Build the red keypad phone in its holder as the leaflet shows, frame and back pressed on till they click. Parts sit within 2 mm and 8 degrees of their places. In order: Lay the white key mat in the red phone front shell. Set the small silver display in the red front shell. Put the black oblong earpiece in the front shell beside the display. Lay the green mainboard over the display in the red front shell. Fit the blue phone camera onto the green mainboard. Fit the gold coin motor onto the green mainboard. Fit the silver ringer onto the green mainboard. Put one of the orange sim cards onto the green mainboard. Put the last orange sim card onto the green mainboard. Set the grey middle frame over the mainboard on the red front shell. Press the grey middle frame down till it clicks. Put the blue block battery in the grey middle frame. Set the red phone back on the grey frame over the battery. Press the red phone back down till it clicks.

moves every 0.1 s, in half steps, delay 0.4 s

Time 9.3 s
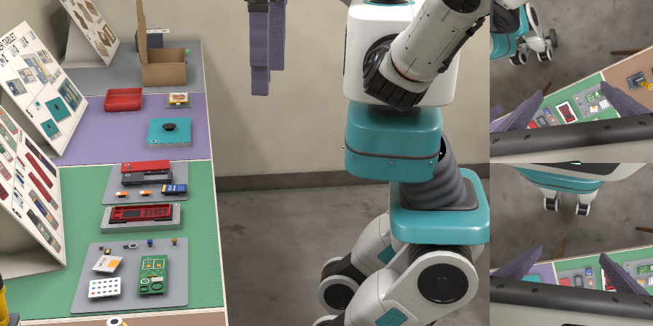C524 R513580545500600500477500403128e528524618 L508562467500600500477500403128e567518426

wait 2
L499500498500498500500
L499502494503496501500
L501504488505494502500
L501508484507492501500
L500510482510490502500
L499512480512488501500e514528482
L498516479512488501500
L498520479513486500500
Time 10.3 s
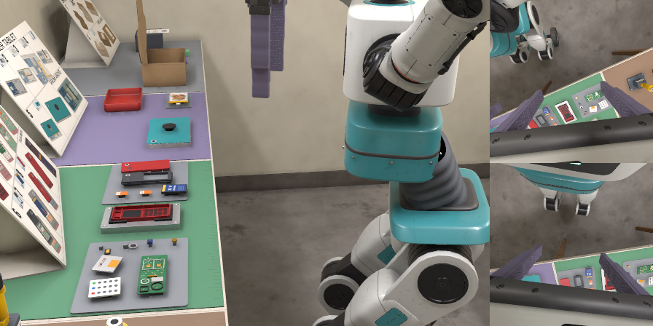C524 R513580545500600500477500403128e528524618 L508562466500600501479501402128e568520425

L498524481515486499500
L494526483515488499500e501552475
L494530487515488499500e496560473
L491534491516488497500e492560475
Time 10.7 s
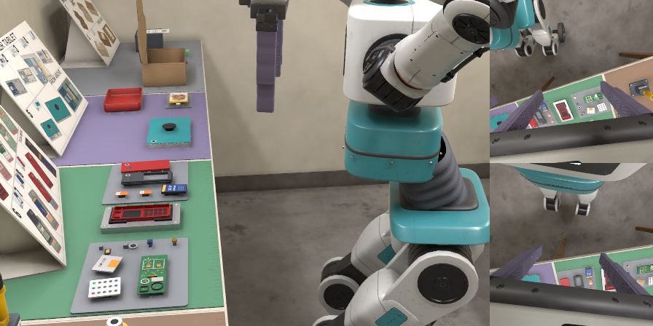C524 R513580545500600500477500403128e528524618 L508565462498599511488510401128e570527420

L489538496518490496500e485560478
L487538504515494495500e481560480
L483538511513496496500e468560484
L480538519513498494500e463558487
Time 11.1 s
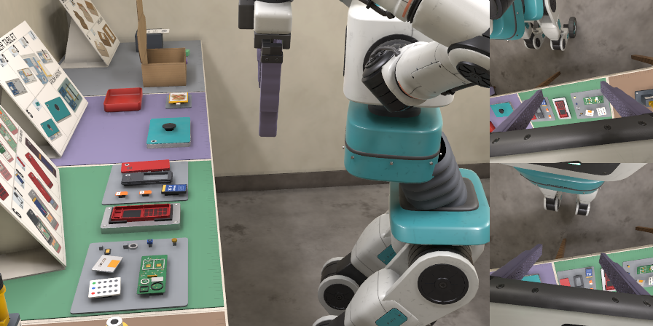C524 R513580545500600500477500403128e528524618 L507571458497597523498523403128e571539415

L478536524510500493500e458548491
L476532529508502494500e451546495
L476528534504504494500e445540498
L475524536502506495500e443528501
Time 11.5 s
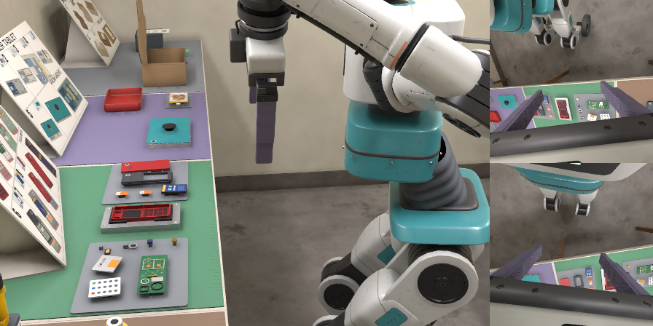C524 R513580545500600500477500403128e528524618 L504580459498594535505535407128e567552410

L476520538498506496500e443516506
L475516536494506496500e444508509
L479514535490506498500e443500512
L480510532488504499500e445498515
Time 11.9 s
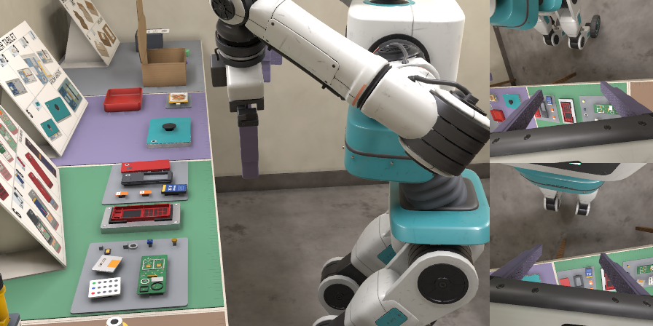C524 R513580545500600500477500403128e528524618 L499587465504591541505541409128e556562409

Re501500502 L480506527487504500500e452486515
L480502523485504501500e457476516
L478498519482504504500e457466521
L480498514480500505500e465464519
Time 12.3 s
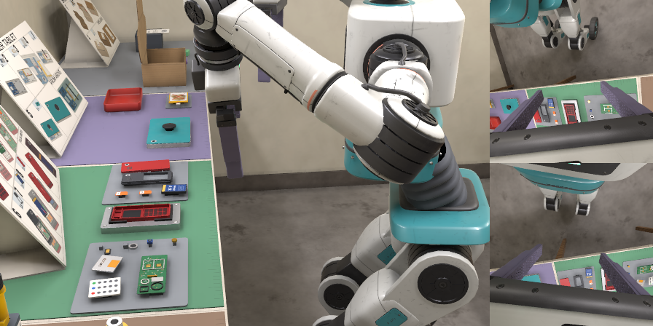C524 R513580545500600500477500403128e528524618 L494591473509593537502537407128e543564411

L484496508482498504500e474470515
L486494503482498504500e478466515
L487494500483498506500e485466514
L488492497485498505500e488470512
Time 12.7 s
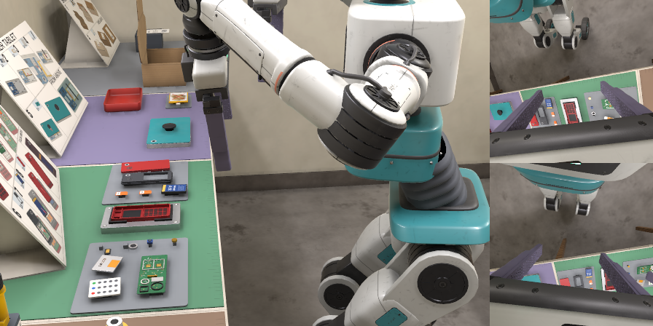C524 R513580545500600500477500403128e528524618 L490592479509596526499526403128e533560415

L489492496487498504500e490472512
L491494495487496506500e494476510
L493494495489496505500e497480508
L494494496493498503500e498486505
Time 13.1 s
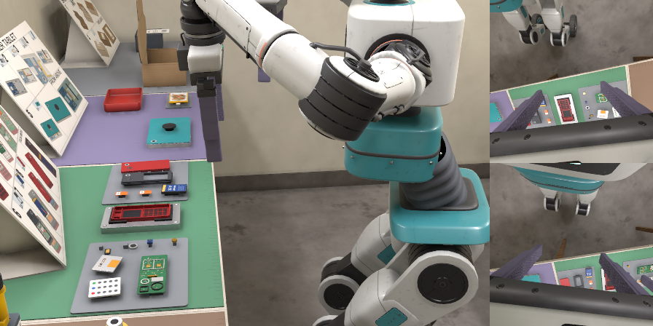C524 R513580545500600500477500403128e528524618 L487591480506599514500514401128e528553419

L496496495496498502500e500488504
L498498496498498501500
L500498500498500501500
hold
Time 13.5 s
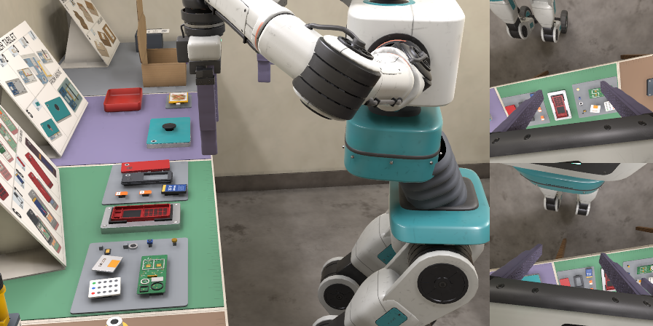C524 R513580545500600500477500403128e528524618 L484589479501600502502502400128e527547421

L500500500
hold
B501500501
B510500505
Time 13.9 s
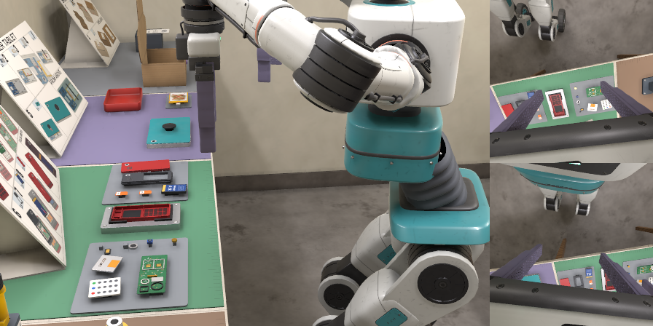C524 R513580545500600500477500403128e528524618 L484588478500600500503500400128e527546421

B524500511
B535501516
B536501517
B525500513
B510500505
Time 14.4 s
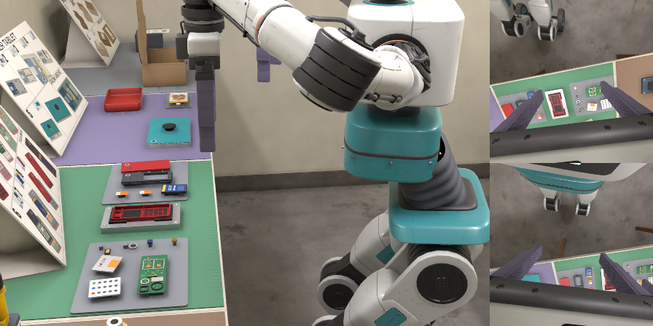C524 R513580545500600500477500403128e526524618 L484588478500600500503500400128e526546421

hold
hold
hold
hold
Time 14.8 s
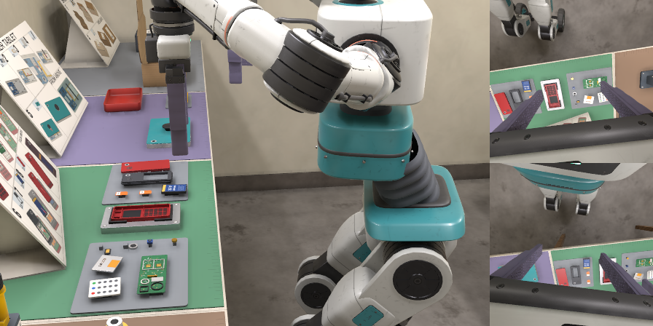C524 R497581544501600500482500402128e509524618 L471589476500600500508500400128e518546421

hold
R509500509 L490512489500500500460
R521500521 L480528476500498500460
R532500533 L468546462500496500460
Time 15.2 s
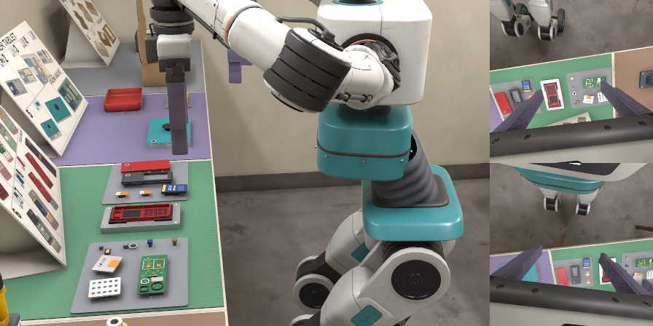C524 R498580544500600500482500402128e509524618 L472588476500600500508500400128e518546421

R540500541 L459558451
R544500545 L454564447500496500500
R547500546 L454564447498496501460
R545500547 L454564447499496503463
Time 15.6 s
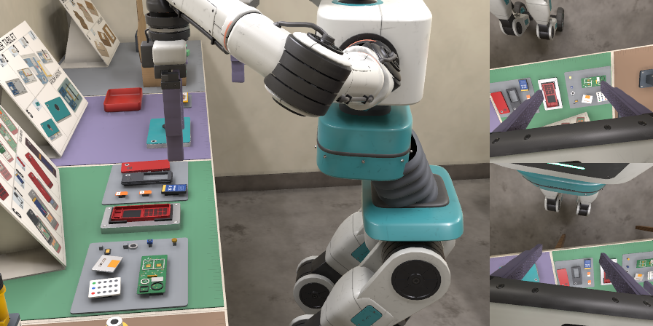C524 R500580546500600500482500402128e510523620 L470591473500600500509500400128e518547421

R544500545e524496544 L454562447499496503500
R546500544e525496543 L454564447498496501500
R547500546e524500544 L454562447498496501500
R545500547e524502544 L454562447
